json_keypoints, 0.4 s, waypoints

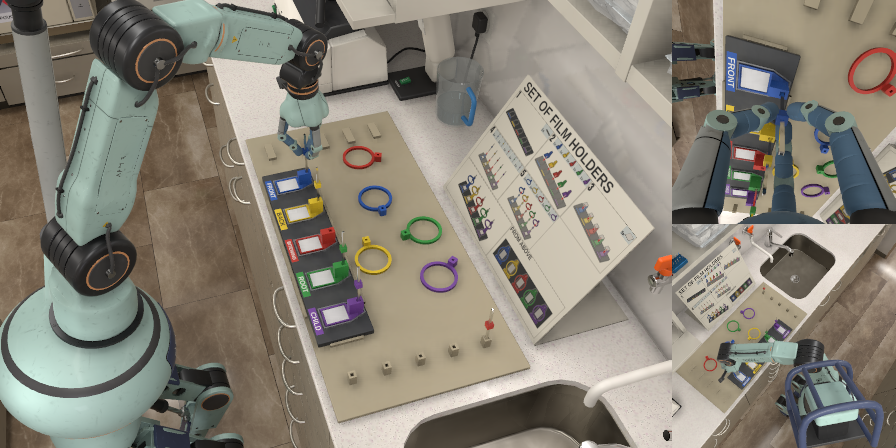R 398 204 114, 0 1 -100, 96 -28 0, 10, tips 0 -15 146, 11 6 147, -11 6 146. Base. Camera 145 -868 1086, 19 65 -74, 96 -29 -1
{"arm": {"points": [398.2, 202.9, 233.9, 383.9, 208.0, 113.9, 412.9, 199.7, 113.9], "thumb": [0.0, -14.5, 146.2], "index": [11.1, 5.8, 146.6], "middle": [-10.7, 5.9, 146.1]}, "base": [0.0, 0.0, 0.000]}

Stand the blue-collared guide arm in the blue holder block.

{"arm": {"points": [398.3, 203.1, 222.9, 389.0, 206.8, 102.9, 408.2, 201.3, 102.9], "thumb": [0.0, -9.0, 143.8], "index": [3.5, 0.2, 142.4], "middle": [-4.7, 2.9, 143.1]}, "base": [0.0, 0.1, 0.000]}
